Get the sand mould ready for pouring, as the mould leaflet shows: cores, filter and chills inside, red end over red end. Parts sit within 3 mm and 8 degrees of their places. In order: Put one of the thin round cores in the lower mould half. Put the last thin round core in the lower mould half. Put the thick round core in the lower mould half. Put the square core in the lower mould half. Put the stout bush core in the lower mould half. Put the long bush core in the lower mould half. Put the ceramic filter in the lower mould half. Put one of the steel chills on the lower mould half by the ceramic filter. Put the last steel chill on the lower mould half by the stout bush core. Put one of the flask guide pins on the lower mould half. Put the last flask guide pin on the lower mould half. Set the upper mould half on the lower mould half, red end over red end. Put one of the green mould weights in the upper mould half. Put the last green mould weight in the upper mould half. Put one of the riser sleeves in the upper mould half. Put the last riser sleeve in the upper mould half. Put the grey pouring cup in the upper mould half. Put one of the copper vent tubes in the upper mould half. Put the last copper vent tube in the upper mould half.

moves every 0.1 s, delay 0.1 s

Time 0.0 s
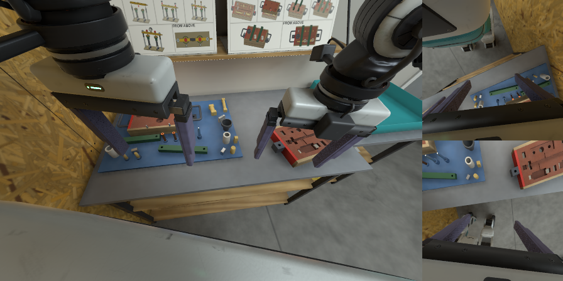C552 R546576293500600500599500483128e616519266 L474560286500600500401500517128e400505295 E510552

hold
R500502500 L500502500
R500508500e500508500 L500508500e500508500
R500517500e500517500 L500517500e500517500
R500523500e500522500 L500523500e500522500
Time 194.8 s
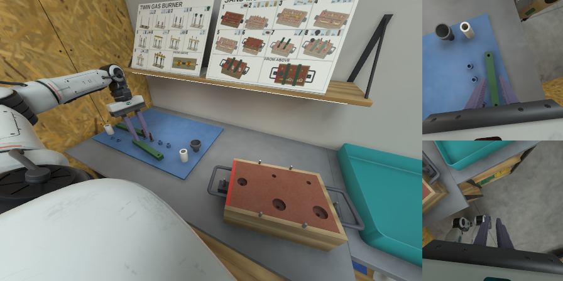C538 R600573221500600501551501414020e608524148 L423597378517598487441500420039e393533314 E545538

L500500500
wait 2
L499510502
L499522504
L499533504
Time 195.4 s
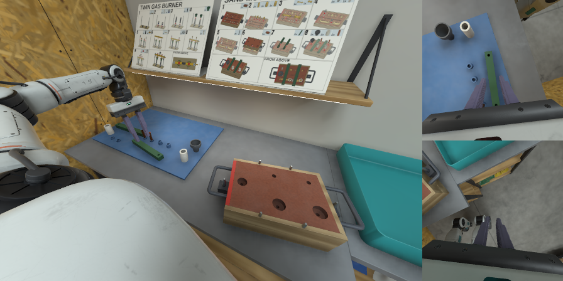C538 R600573221500600501551501414020e608524148 L423599378517598487441500419039e393533314 E545538

L500537502
L500532501
L500522501501499501500
L499511500
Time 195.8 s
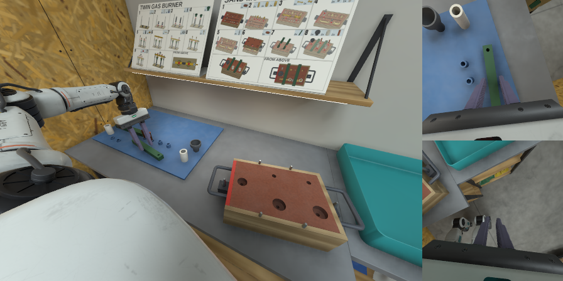C538 R600573221500600501551501414020e608524148 L422613379517598487441500420039e395534316 E545538

hold
L500500500
L500500500500500500461
hold
hold
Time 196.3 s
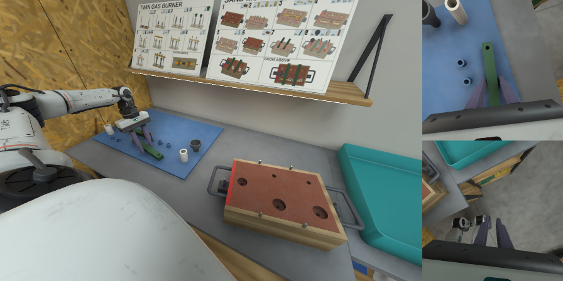C538 R600573221500600501551501414020e608524148 L422616379516598487441499419039e395534316 E545538

hold
hold
hold
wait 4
L501490499
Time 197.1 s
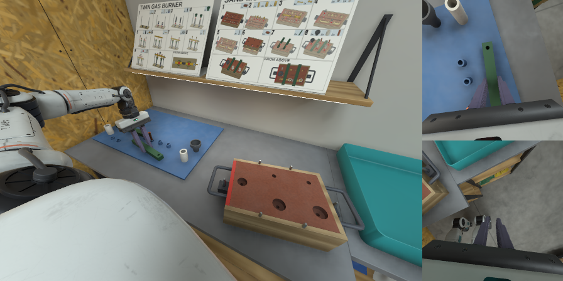C538 R600573221500600501551501414020e608524148 L422616379517598488441500419028e395534316 E545538

L504480497500501500500
L515468492501504499500
L526460486500507499500
L536465481500510499500
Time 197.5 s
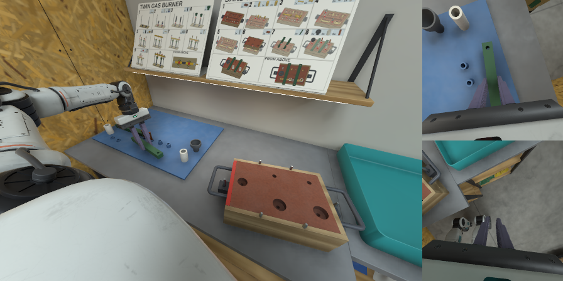C538 R600573221500600500551500414020e609524148 L425610377516598487439500421028e394533314 E545538

L541475477500512499500e500503501
L545482475499513499500
L546485475499513499500
L547488474500514499500
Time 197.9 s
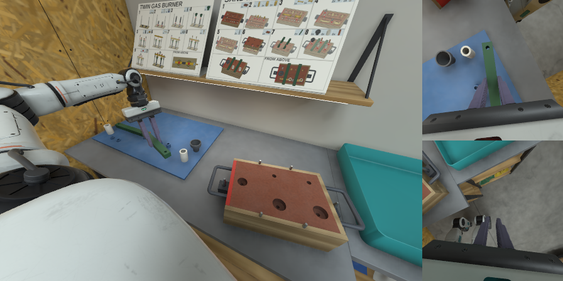C538 R600573221500600500551500414020e609524148 L442599368514598485427500432028e394533314 E545538

L546489474500514499500
L546490474499514499500
L546490474499513500500
L546490475500513500500
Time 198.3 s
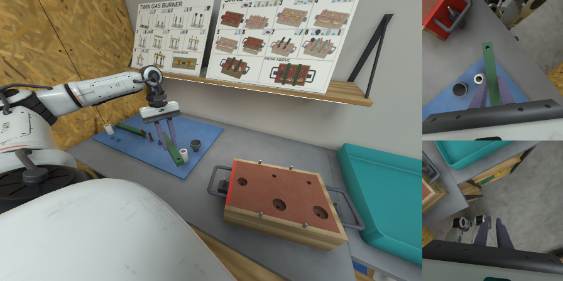C538 R600573221500600500551500414020e608524148 L462595357510598482414500449028e399537320 E545538

L546490475500514499500
L546490474499514499500
L546490474499513499500e536511524
L546490474500513499500e539509522
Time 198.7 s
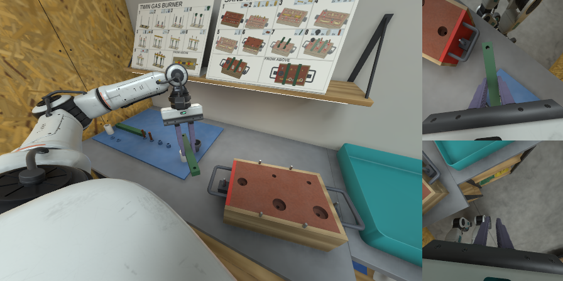C538 R600573221500600500551500414020e608524148 L482592346506598480405499468028e411544330 E545538

L546490475500513499500
L546491475499514499500
L546491475499514499500e549498516
L546491474500513500500e546487512
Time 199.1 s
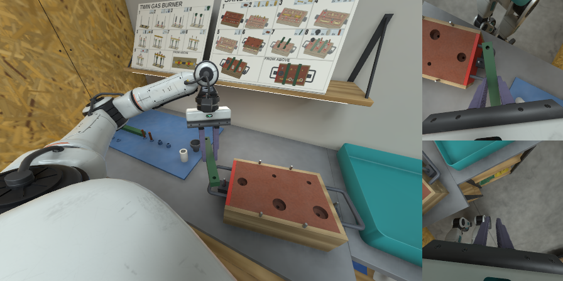C538 R600573221500600500551500414020e608524148 L502589335502598479401500488028e430548339 E545538

Re500499499 L546490474500513499500e546481509
L546491474500513499500e547479506
Re500503500 L544493476500513500500e548484502
L543495477500513499500e547490498
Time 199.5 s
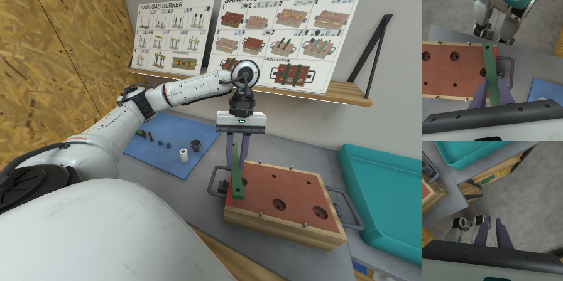C538 R600574221500600500551500414020e608524148 L522586323497598479400499508028e452541344 E545538

L537501479500511499500e540498496
L525505486500507499500e525503496
L512508493e513504498
L504505498499501500500e503503500
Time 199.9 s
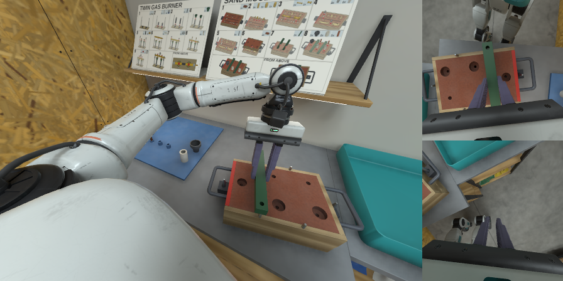C538 R600574221500600500551501414020e608524148 L538588315495598480403499524028e469540342 E545538

hold
L500497500
hold
hold
hold
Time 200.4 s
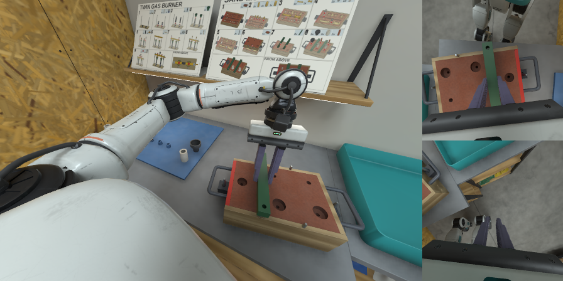C538 R600573221500600501551501414020e608524148 L539589314494598479403500525028e471540342 E545538

hold
L499498500
L499499500
L499500499
L500501499
L500502500
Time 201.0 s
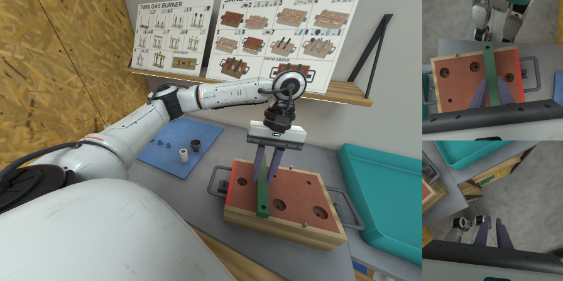C538 R600573221500600501551501414020e608524148 L539590314494598479403500525028e470541342 E545538

L500501500
L500501500
L500501500
L500502500
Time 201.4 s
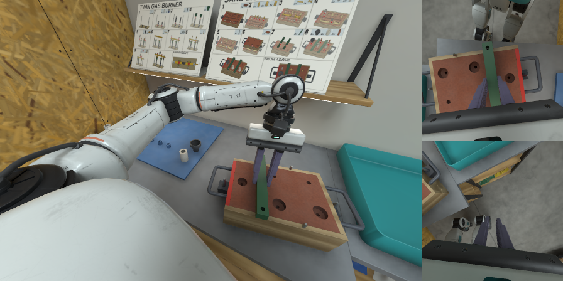C538 R600573221500600501551501414020e608524148 L539592314494598479403500525028e470542342 E545538

L500502500
L500502500
L499501500
L499500500
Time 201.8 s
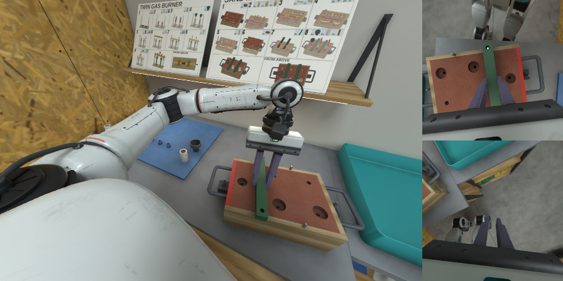C538 R600573221500600501551501414020e608524148 L539594314494598479403500525028e470543342 E545538

hold
hold
L500501499499500500510
L500501499499500500508
hold
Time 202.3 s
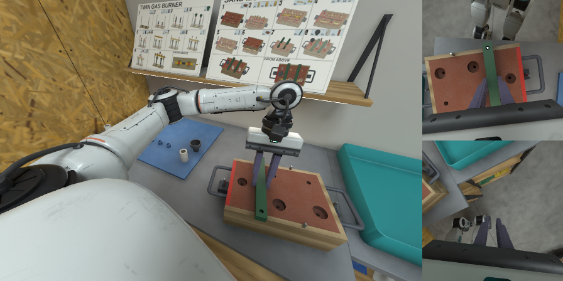C538 R600573221500600501551501414020e608524148 L539595314495598480403500525028e470543342 E545538

hold
L500499500
L500492500
L500484500
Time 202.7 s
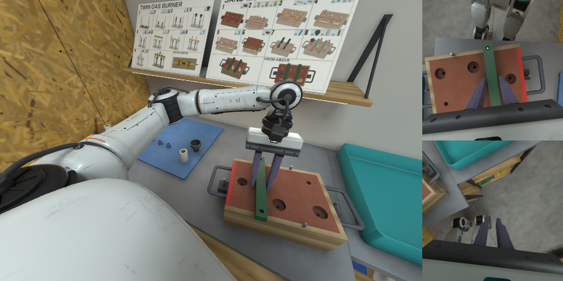C538 R600574221500600501551501414020e608524148 L539595314495598479403500525036e470543342 E545538

L496480504501498500500
L489480509502496499500
L474485519504494499500
L463492527505491499503
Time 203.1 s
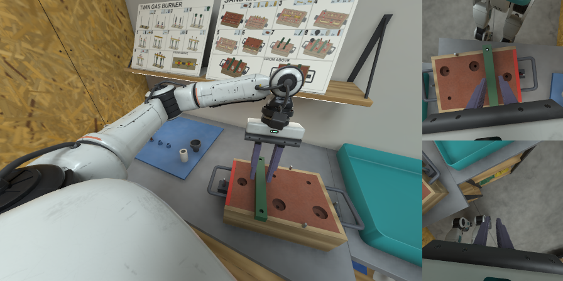C538 R600574221500600501551501414020e608524148 L536587316496598481402500522036e467540343 E545538

L457497532506489500500
L455501533506488500500e450495498
L455503532506488500500
L454503532507489501500
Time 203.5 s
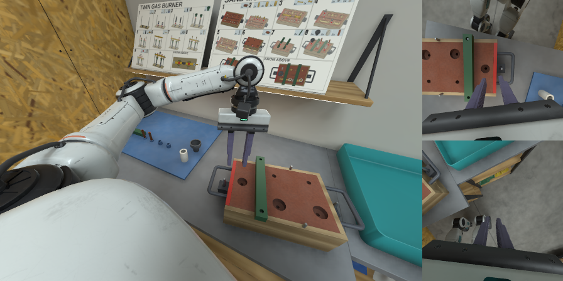C538 R600573221500600501551501414020e608524148 L519585329500599489400500507036e447538343 E545538

L454504533507489501500
L455504533506489501500
L454504533506488502500
L454504533507488502500
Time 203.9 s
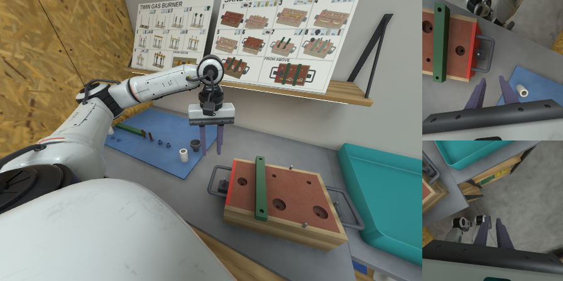C538 R600573221500600501551501414020e608524148 L499587343501600499401501489039e426539338 E545538

L454504533507489502500
L454504533506489502500
L454504533506488503500
L454504533507488503500
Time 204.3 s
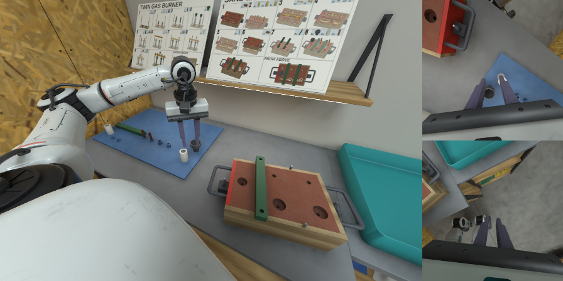C538 R600573221500600501551501414020e608524148 L478589358498600508404500472039e410539330 E545538

L454503533507489503500
L453503532506489503500
L453503532506488503500
L453504532507488504500
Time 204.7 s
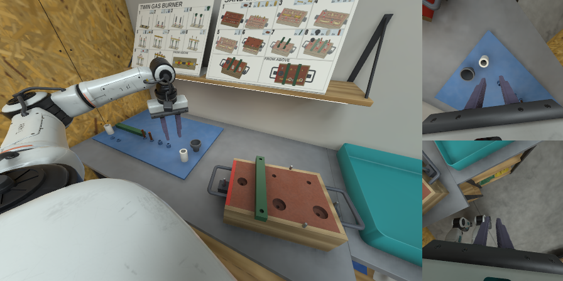C538 R600573221500600501551501414020e608524148 L458590372492598516410500456039e401539323 E545538

L453504533507489504500
L452503532506489504500
L453503532505488504500
L453503532506488505500
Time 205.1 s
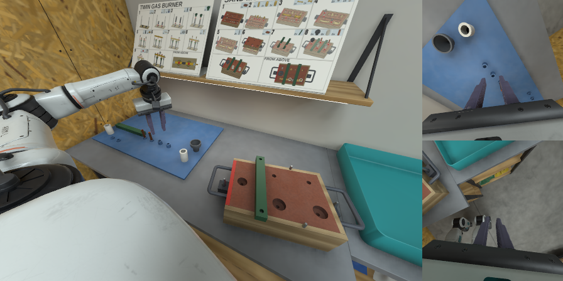C538 R600573221500600501551501414020e608524148 L437592386483596522419500441039e396538318 E545538

L453503532506489505500
L453503532505489505500
L453503532505488505500
L453503531505488506500
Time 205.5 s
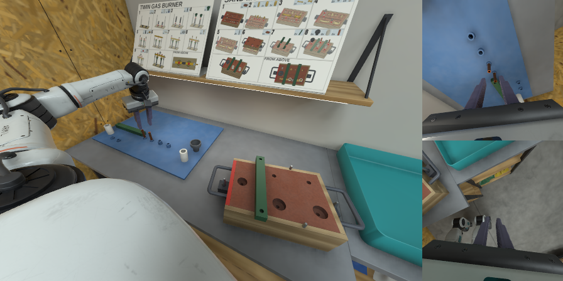C538 R600573221500600501551501414020e608524148 L416593400473593525431499427039e397538319 E545538

L453503531505489506500
L454503531505489506500
L455503531505489506500
Re500500501 L459503529504490506500e528503522
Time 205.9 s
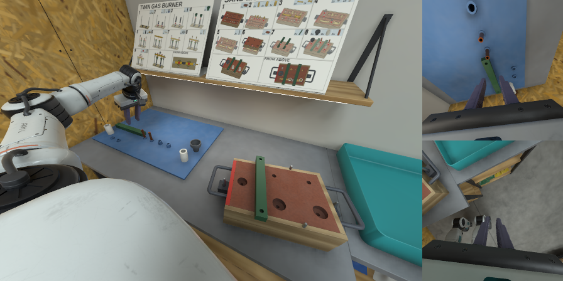C538 R600573221500600501551501414020e608524148 L395595413461589524446499416039e403540324 E545538

L469503523503492505500
L480500516503495503500
L490501508502498502500
hold
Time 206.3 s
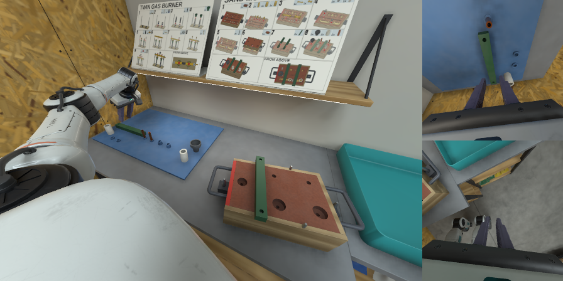C538 R600573221500600501551501414020e608524148 L380596422453585522457499410039e414541333 E545538

hold
hold
hold
hold
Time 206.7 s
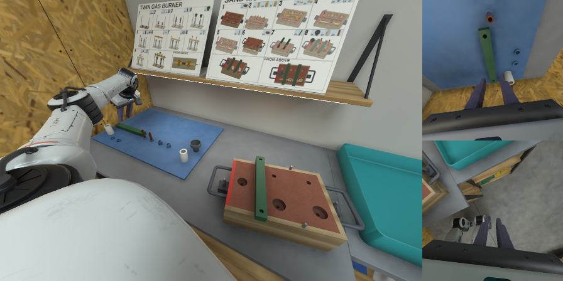C538 R600573221500600501551501414020e608524148 L380596423452585523457500410039e415541333 E545538

L501510501
L501521501
L500532501
L500538501
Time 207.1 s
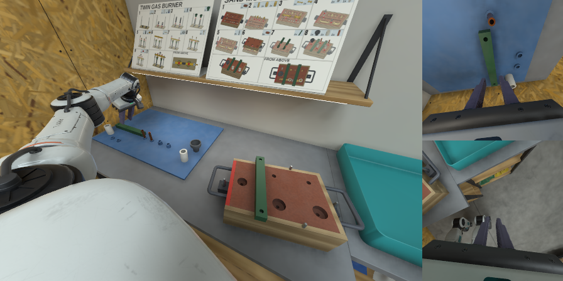C538 R600573221500600501551501414020e608524148 L380603424452585523457500410039e415542333 E545538

L500533500
L501522500
L500510500
hold
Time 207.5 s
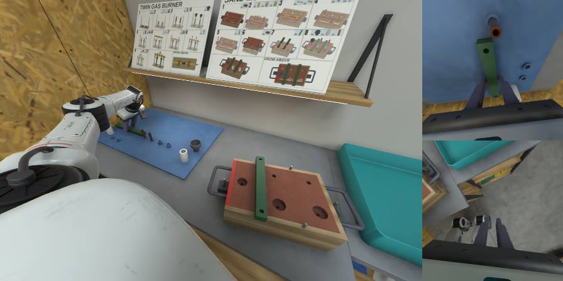C538 R600573221500600501551501414020e609524148 L380615424452585523457500410039e417547334 E545538

hold
L501500500500500500461
hold
hold
hold
